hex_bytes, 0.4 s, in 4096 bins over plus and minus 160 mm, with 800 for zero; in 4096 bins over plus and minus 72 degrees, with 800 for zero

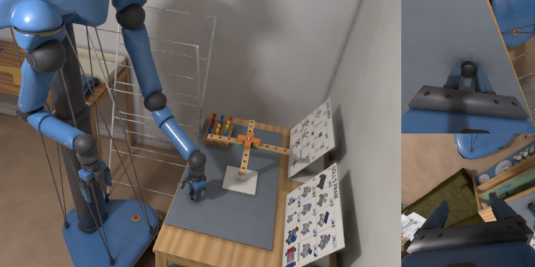R -326 1032 893, 11 99 -8, 58 0 81, 94. L 56 1199 1035, 0 100 0, -54 0 84, 33. Base. Camera 2004, 4 63 78, 100 -7 0

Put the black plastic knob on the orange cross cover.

80080080080080080000076E7E152D8118027C2FE4800800800
